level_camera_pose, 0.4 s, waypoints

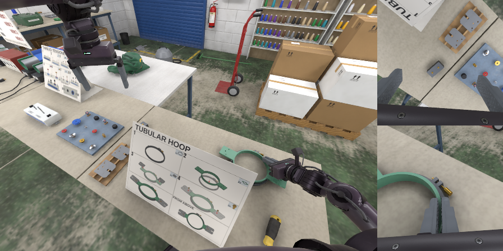R 357 597 346, -25 60 76, 96 3 29, 4. L -265 253 418, 0 100 0, -99 0 -12, 110. Base. Head -7 47. Camera 625, 0 73 69, 100 0 0
R589649337475560576596503529004 L434563355500600500401500488110 B500500500 E500500

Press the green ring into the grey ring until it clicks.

R589650336475561575596503529015
